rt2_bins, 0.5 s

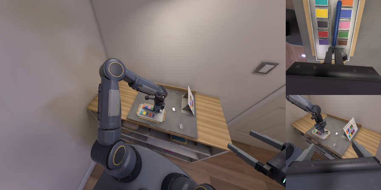R 291 -251 347, 59 64 -50, 73 -68 0, 110. L 452 105 58, 0 -1 -100, 100 8 0, 7. Base. Camera 42 33 713, 60 28 -75, 43 -90 0

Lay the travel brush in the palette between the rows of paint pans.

0 128 128 128 128 128 128 0 128 128 124 126 128 143 242 128 128 128
